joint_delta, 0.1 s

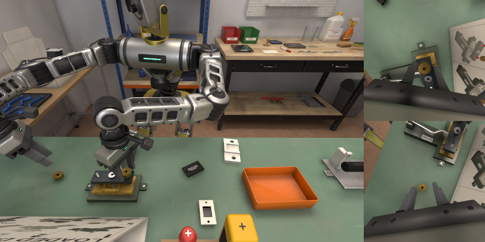R joints 84 36 -74 62 -77 99 -107, 531 -209 969, -18 34 -92, 71 69 12, 42. L joints 81 11 -72 70 -104 101 130, 516 35 946, 0 0 -100, 96 -28 0, 38. Torso joints 391. Base. Camera 811 259 1384, -78 -15 -60, -19 98 0

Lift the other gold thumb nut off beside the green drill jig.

L511504481501517488218500
